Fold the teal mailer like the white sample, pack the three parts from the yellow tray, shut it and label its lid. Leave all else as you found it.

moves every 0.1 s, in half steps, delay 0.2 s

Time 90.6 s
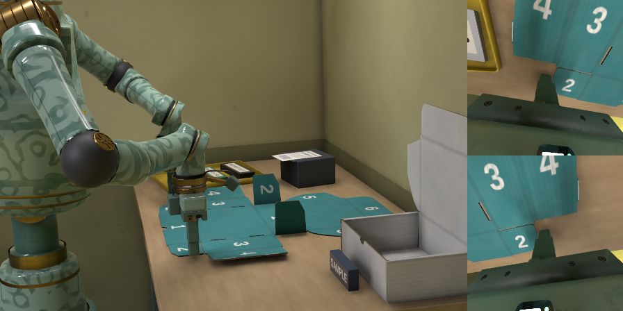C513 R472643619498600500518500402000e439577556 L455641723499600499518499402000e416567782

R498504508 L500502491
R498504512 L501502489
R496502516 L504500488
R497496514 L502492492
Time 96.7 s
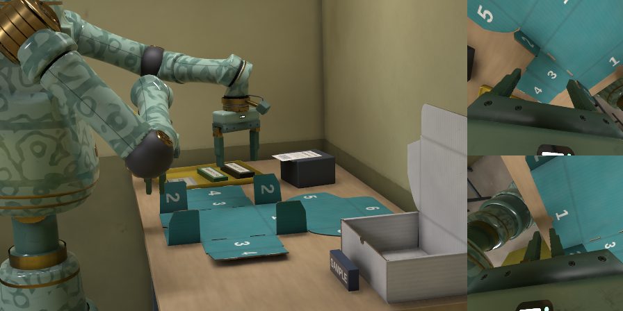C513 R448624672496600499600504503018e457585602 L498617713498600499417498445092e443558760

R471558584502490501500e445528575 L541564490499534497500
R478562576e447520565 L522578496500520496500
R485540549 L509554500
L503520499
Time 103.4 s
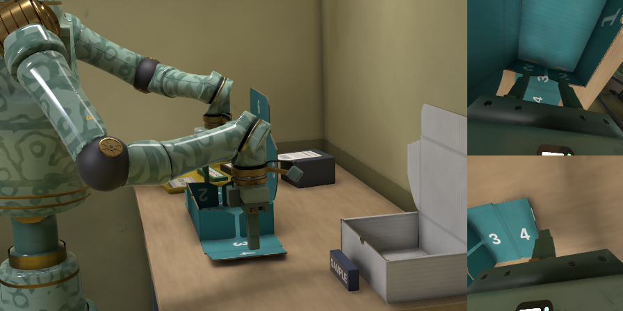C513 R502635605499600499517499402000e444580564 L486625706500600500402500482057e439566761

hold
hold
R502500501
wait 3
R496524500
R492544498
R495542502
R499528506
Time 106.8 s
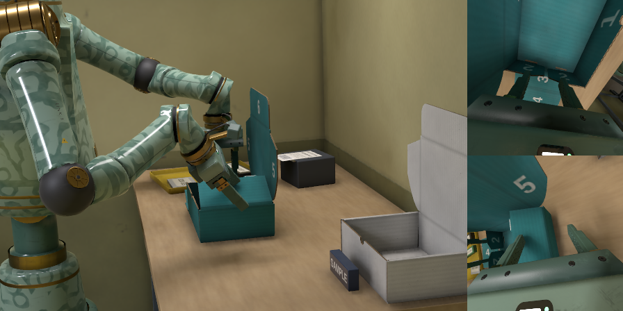C513 R497620644551577539515536408086e426591566 L486625706500600500402500482057e439566761

R497516519513500505500
R500514513505498503500
R501510507
hold
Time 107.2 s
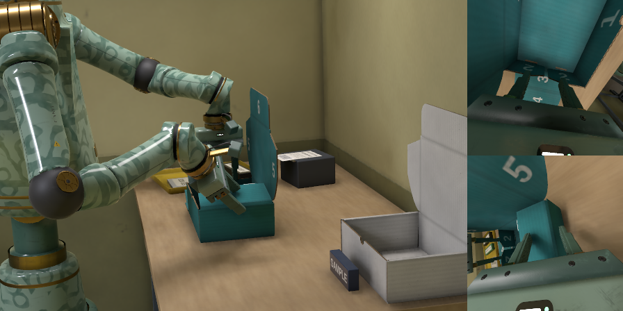C513 R496624649549571551514552415055e422592566 L486625706500600500402500482057e439566761

R501506498
hold
hold
hold
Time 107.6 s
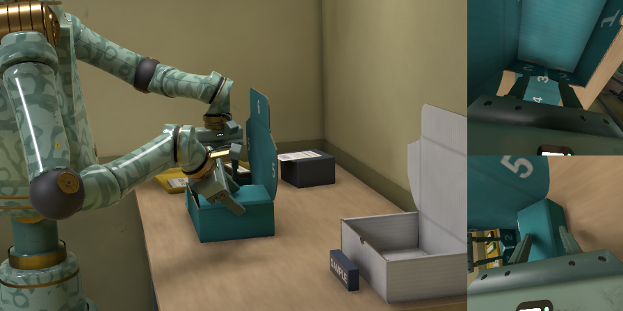C513 R495624650549570552514553416055e422593567 L486625706500600500402500482057e439566761

hold
R502514505482500500500
R505520512466500496500
R510520512458500494500
R511520508455500494496
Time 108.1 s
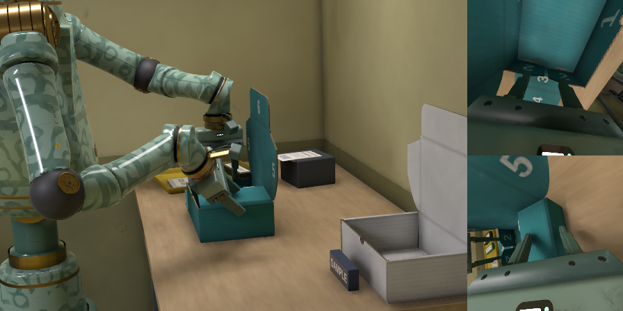C513 R495625651549572549514549414055e423593568 L486625706500600500402500482057e439566761

R512520504457500495500
R511518501460500495500
R510520498463500494500
R509520496464500495495
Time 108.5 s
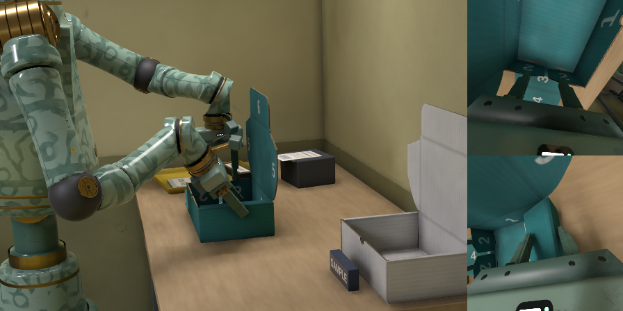C513 R497629653553581526517521404051e427597580 L486625706500600500402500482057e439566761

R506522492466500496500
R505522491471500496492
R504520488477500497500
R502518488483500498493
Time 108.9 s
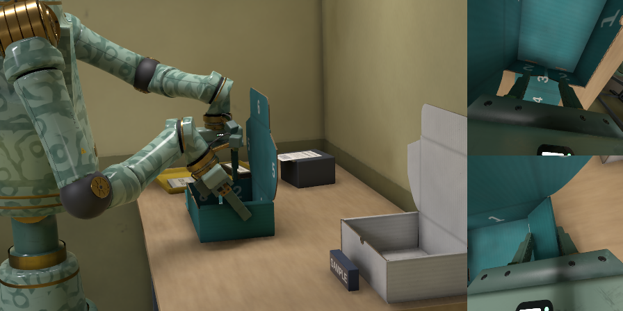C513 R499633652556583505518494402047e430599589 L486625706500600500402500482057e439566761

R503512486489500499496
R501508489496500500490
R503504490497500501478
R502500492502500501500
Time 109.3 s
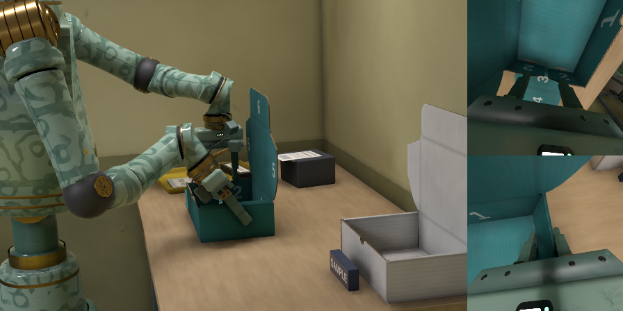C513 R499636649558581494517480403033e430600591 L486625706500600500402500482057e439566761

R500500500506502501500
R502500501508502502500
R502506501506502501500
R502514501504502500500
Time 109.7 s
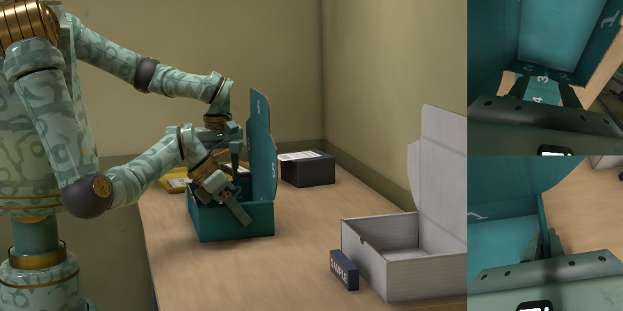C513 R500636648558582497518484403017e429599589 L486625705500600500402500482057e439566761

R502522501504502500500
R503530499504500502495e504496488
R501534498e504496493
R500534500e503500499
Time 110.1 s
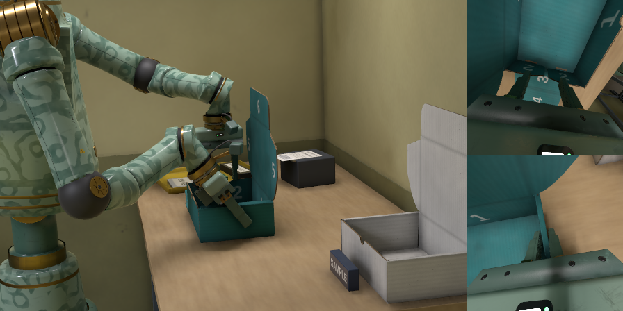C513 R500636648557582502517490402015e429599587 L486625705500600500402500482057e439566761

R500532500
R500534500
R502532501
R502530501
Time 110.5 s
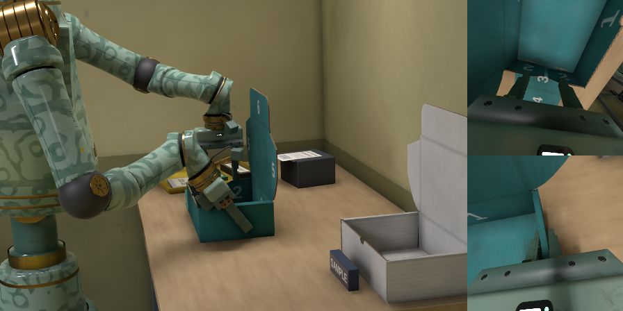C513 R500639648556582503517492402013e430598585 L486625705500600500402500482057e439566761

hold
hold
R504524493481500492528 L494482511499492502460
R505522487469500490500 L491454522499480502460
